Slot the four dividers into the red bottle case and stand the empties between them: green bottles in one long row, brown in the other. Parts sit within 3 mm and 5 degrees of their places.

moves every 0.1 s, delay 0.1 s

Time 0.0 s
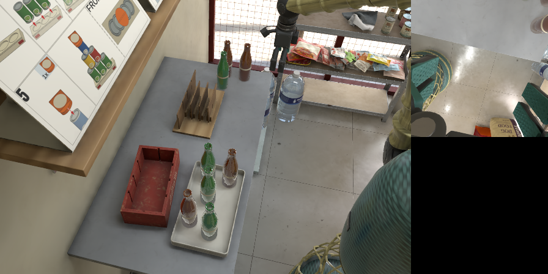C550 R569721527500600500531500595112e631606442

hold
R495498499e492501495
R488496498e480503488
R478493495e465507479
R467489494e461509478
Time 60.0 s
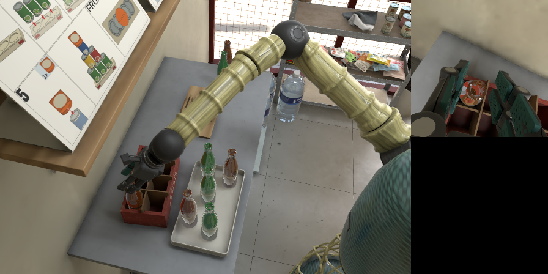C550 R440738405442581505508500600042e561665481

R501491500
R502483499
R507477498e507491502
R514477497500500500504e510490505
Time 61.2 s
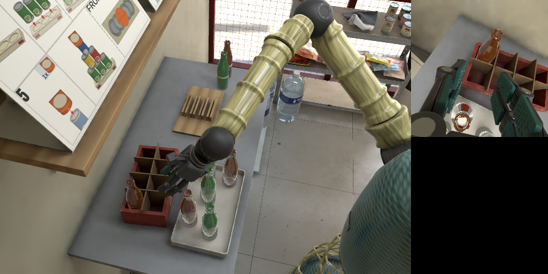C550 R476729398441580503505500600048e579651490

R525503494e509495504
R516502496500499499500
R508501498
hold
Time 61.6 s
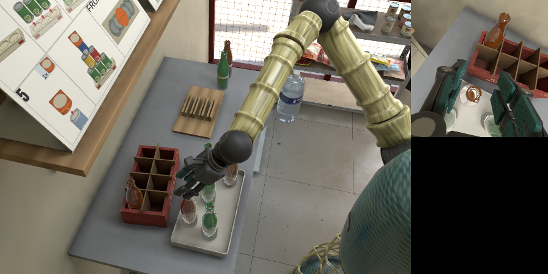C550 R484730397441581503504500600048e582649491

hold
hold
hold
R500507500
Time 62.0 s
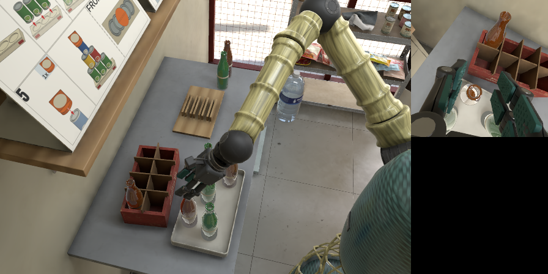C550 R484730397441581503504500600048e582649491

R500516500
R500519499
R500517499e492507500
R500513500
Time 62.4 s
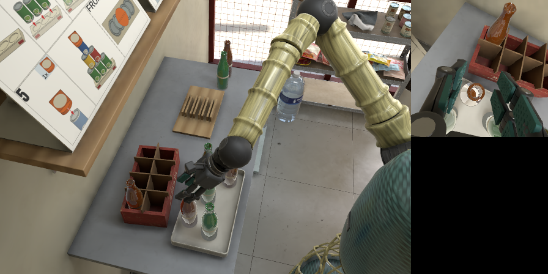C550 R484738397442581503505500600048e579652491

R500509501500500500460
R501506500500501500460
R500503499500500500460
R500501499500500500466
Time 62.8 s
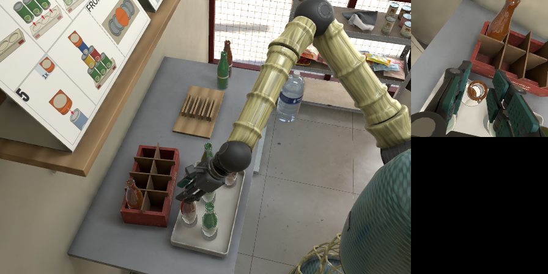C550 R484740397441581503505500600027e578652491

hold
hold
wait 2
R499491500
R499479500
